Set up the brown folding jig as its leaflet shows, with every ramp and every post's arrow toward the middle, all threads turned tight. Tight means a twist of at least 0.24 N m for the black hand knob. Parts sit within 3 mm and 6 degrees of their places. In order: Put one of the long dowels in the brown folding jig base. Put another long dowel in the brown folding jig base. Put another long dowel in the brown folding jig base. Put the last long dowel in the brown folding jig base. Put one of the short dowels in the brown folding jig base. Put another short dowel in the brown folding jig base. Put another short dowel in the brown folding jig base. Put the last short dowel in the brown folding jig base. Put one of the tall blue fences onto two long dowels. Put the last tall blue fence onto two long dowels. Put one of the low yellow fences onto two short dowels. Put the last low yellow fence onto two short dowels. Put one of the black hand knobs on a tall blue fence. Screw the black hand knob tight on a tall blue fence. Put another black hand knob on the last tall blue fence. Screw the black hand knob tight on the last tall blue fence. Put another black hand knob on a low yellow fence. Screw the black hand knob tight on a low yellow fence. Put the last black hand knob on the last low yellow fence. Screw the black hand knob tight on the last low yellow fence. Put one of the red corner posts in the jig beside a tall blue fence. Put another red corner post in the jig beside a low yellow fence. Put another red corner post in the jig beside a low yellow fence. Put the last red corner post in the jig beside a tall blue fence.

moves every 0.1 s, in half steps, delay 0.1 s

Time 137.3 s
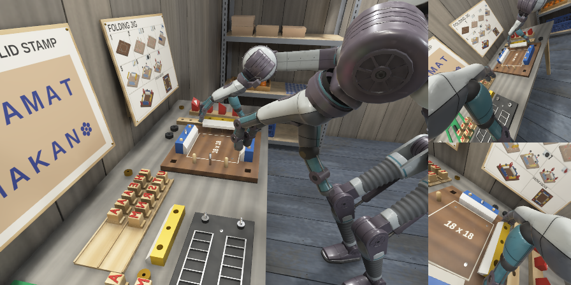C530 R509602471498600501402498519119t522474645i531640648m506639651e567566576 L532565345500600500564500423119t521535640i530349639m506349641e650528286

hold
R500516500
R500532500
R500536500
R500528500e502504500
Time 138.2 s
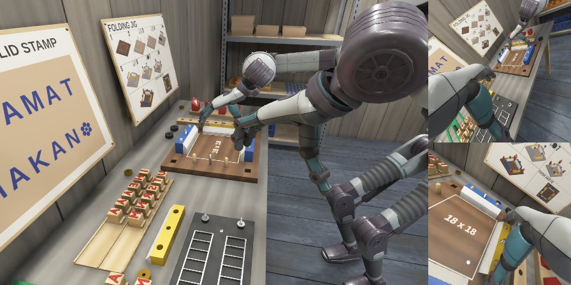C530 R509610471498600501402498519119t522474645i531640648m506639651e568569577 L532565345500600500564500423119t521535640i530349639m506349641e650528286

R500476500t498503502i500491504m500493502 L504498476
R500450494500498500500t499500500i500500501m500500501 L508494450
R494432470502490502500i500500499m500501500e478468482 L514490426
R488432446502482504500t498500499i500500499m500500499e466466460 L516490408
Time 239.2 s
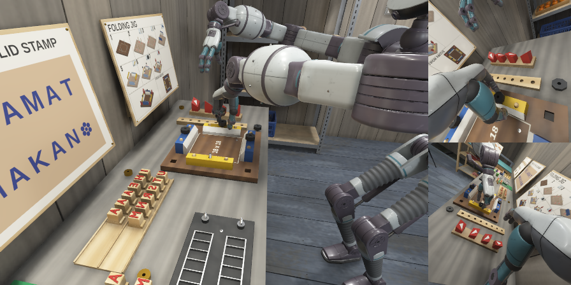C530 R499567544501600500466500406119t522465639i530650640m506651641e604539611 L512600469500600500556500417029t522474653i521404655m509446593e574528345

L534500482i501506500
L532502470i500507500
L522502458i500508499
L500502452
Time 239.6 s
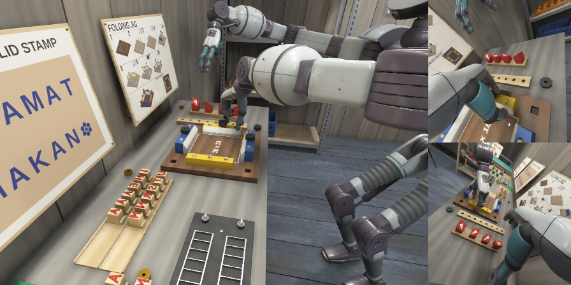C530 R499567543501600500466500406119t522465639i530650640m506651641e604539611 L520600466500600500555500417027t521475653i522408655m509446593e577527340

L478502456i499500500
L460502470i500498500e504502494
L452500488
L452498508i500499500
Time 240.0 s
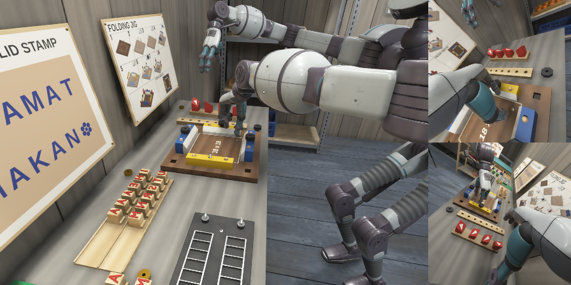C530 R499567543501600500466500406119t522465639i530650640m506651641e604539610 L516600457500600500556500417026t521475653i522411655m509446593e580528334

L458502526
L470500542
L488500548e476494542
L514500540
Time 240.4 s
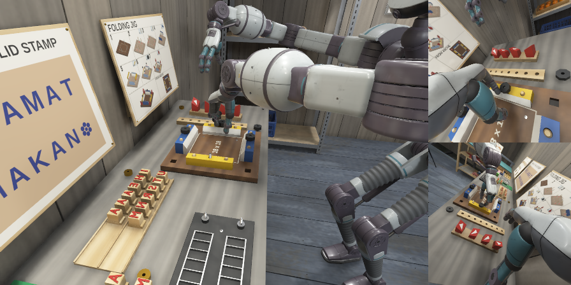C530 R499567543501600500466500406119t522465639i530650640m506651641e604538611 L507600462501600500555500417026t521475653i522410655m509446593e576530341

L534500528
L542498516
L540498506
L536498494i501506500e510488486
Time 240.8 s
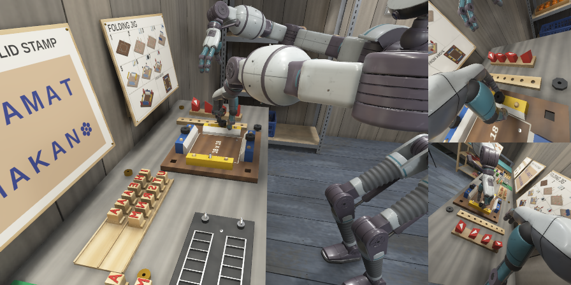C530 R499567543501600500466500406119t522465639i530650640m506651641e604539611 L512600469500600500556500417029t522475653i521405655m509446593e574528345

L534500482i501508499
L532500468i501509499
L522502456i500508499
L500500452i500505499
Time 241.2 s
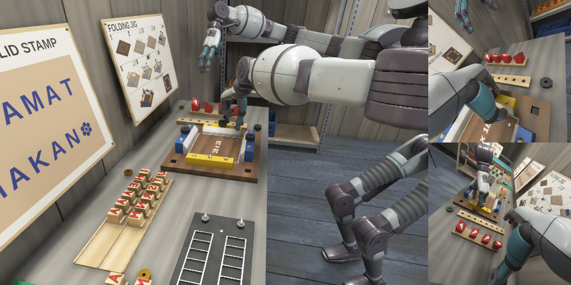C530 R499567544501600500466500406119t522465639i530650640m506651641e604539611 L519600466500600500555500417027t521475653i523409655m509446593e577526340

L480502456i500499500e516500476
L462502470i500497501
L452500488i499497501
L450502508
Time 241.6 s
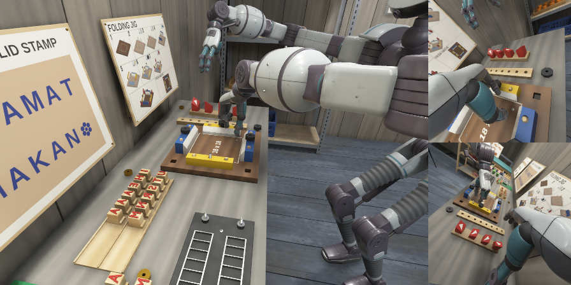C530 R499567543501600500466500406119t522465639i530650640m506651641e604538610 L516600457500600500556500417026t521475653i523412654m509446593e580527334

L454500526
L470500542i500499500
L490500548e478494538
L516498540e488486524
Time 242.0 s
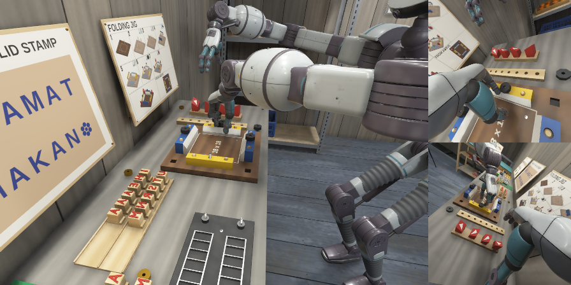C530 R499567543501600500466500406119t522465639i530650640m506651641e604538611 L507600462501600500555500417026t522475653i522410655m509446593e575530341

L534498528e498484508
L540496518
L540500506
L538500494i501505499
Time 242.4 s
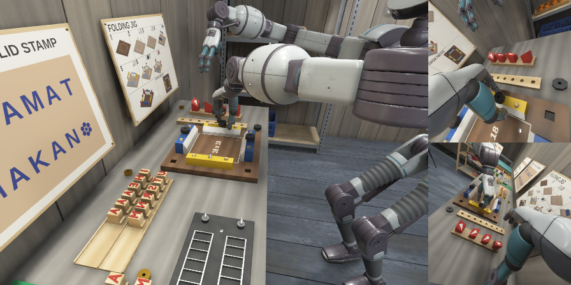C530 R499567543501600500466500406119t522465639i530650640m506651641e604539610 L512600469500600500556500417028t522475653i521405655m509446593e574527345

L534500482i501507499
L530502468i501508499
L522502456i500508499e526496458
L502500450e524494464
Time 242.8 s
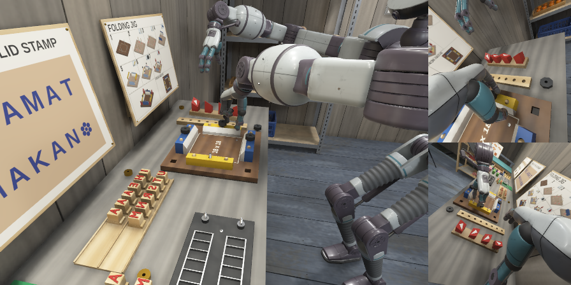C530 R499567543501600500466500406119t522465639i530650640m506651641e604539611 L519600466500600500555500417027t521475653i522408655m509446593e577526340

L480500454i499500500
L460500470i500497501
L450502488
L450500508i500498500
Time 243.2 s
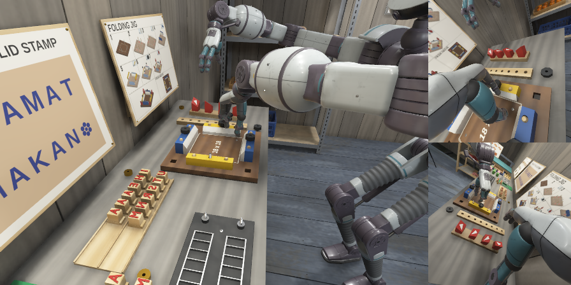C530 R499567543501600500466500406119t522465639i530650640m506651641e604539610 L516600457500600500556500417025t521475653i522412654m509446593e580527334

L458502526e478502534
L472500542e474494544
L490498548
L514500540
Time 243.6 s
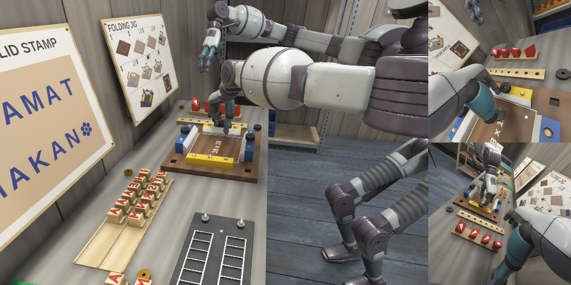C530 R499567543501600500466500406119t522465639i530650640m506651641e604539610 L507600462501600500555500417026t522475653i522410655m509446593e576528342

L532498528
L540498516
L542500508e506490492
L538500494i501506500e512488482
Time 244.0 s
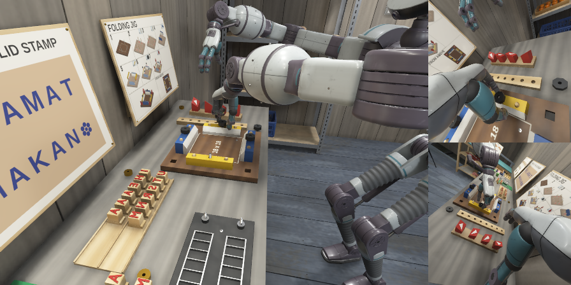C530 R498567543501600500466500406119t522465639i530650640m506651641e604539610 L512600469500600500556500417029t522475653i521405655m509446593e574527345

L534500480i501507500e516494474
L530502468i501508499e522494464
L520502456i500508499
L496500448
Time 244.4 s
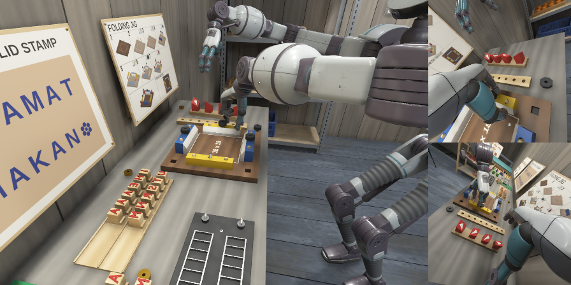C530 R499567544501600500466500406119t522465639i530650640m506651641e604539611 L519600466500600500555500417027t521475653i523408655m509446593e577525340

L472500450i499500500
L450502470i500497500
L442502494e486510518
L464502504i500498500e488500518
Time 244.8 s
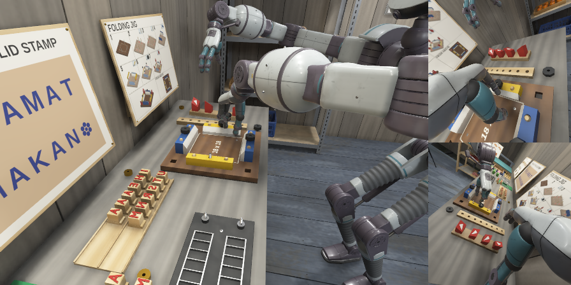C530 R499567543501600500466500406119t522465639i530650640m506651641e604539610 L514600456500600500556500417025t521475653i522412654m509446593e580528334

L488500502
hold
hold
hold
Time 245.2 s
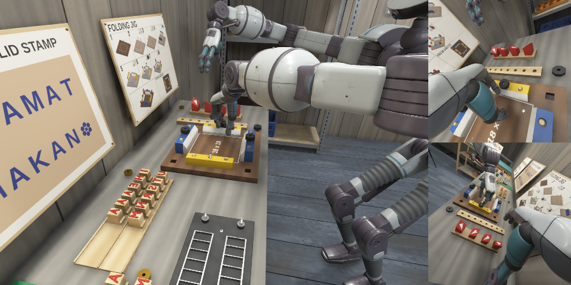C530 R499567543501600500466500406119t522465639i530650640m506651641e604539611 L509600457500600500555500417026t522475653i522410654m509446593e578528337

hold
hold
L500502500
hold
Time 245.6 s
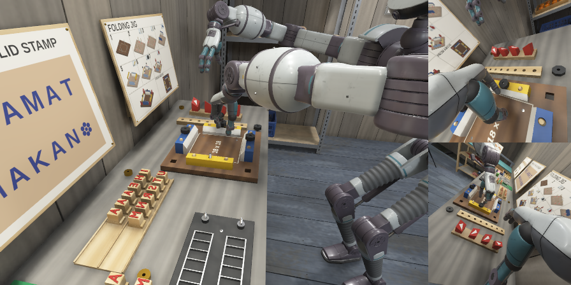C530 R499567543501600500466500406119t522465639i530650640m506651641e604539611 L509600457500600500556500417026t522475653i522410654m509446593e579528337

hold
L496500506
L484500526
L476502548
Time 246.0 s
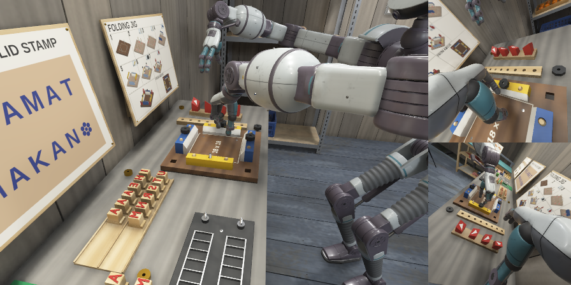C530 R499567543501600500466500406119t522465639i530650640m506651641e604539610 L509600457500600500556500417026t522475653i522410654m509446593e578528337

L494502562e472494550
L518502562e480488540
L520500538e490490522
L508500512
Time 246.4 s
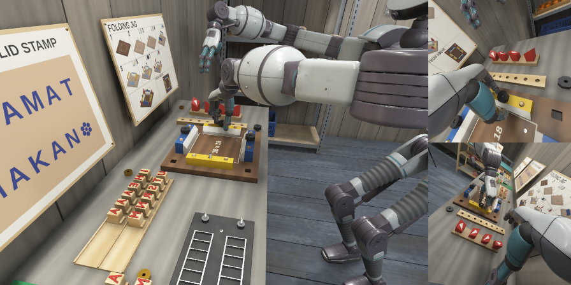C530 R498567543501600500466500406119t522465639i530650640m506651641e603539610 L508601469501600500555500417026t522475653i522410654m509446593e573527347

hold
hold
Lt500498500
Lt500495500i500503500
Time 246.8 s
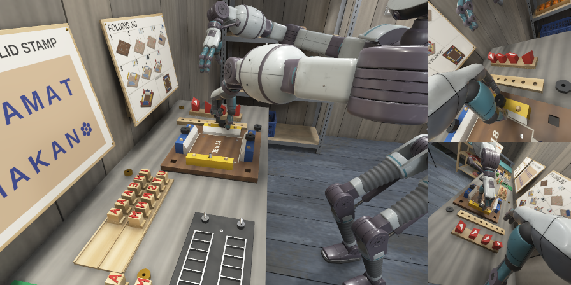C530 R499567543501600500466500406119t522465639i530650640m506651641e604539610 L509601471500600500556500417026t522475653i522410654m509446593e572527348

Lt500495500
Lt500495500i500504500
Lt500496500i500503500
Lt499496500i500504500
